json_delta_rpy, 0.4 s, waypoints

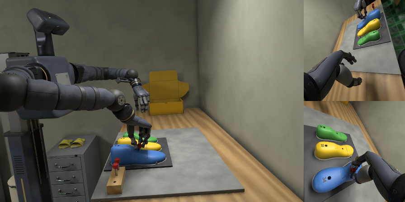R 477 -194 88, 0 1 -100, 64 77 0, 11, tips 15 34 124, 25 58 125, 6 61 125, -10 43 56, -22 42 51. L 434 235 138, 0 0 -100, -58 82 0, 55, tips 15 -12 124, 23 -82 125, 6 -82 126, -10 -40 66, -21 -39 60. Camera 608 -1006 402, -8 98 -17, 100 7 -6

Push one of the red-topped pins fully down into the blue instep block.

{"right": {"position": {"x": 0.0, "y": 0.0, "z": -0.2}, "grip": 0.25, "thumb": {"thumb_x": -0.2, "thumb_y": -8.3, "thumb_z": -0.1}, "index": {"index_x": -0.3, "index_y": 9.5, "index_z": 0.0}, "middle": {"middle_x": 0.0, "middle_y": 7.5, "middle_z": 0.0}, "ring": {"ring_x": 0.0, "ring_y": -2.0, "ring_z": 3.0}, "little": {"little_x": 1.0, "little_y": -2.0, "little_z": 2.0}}, "left": {"position": {"x": -0.1, "y": -0.1, "z": 0.0}, "thumb": {"thumb_x": 0.2, "thumb_y": -0.2, "thumb_z": 0.0}, "middle": {"middle_x": 0.0, "middle_y": 0.1, "middle_z": 0.0}, "ring": {"ring_x": 0.0, "ring_y": 0.2, "ring_z": 0.3}, "little": {"little_x": 0.2, "little_y": 0.0, "little_z": 0.1}}}
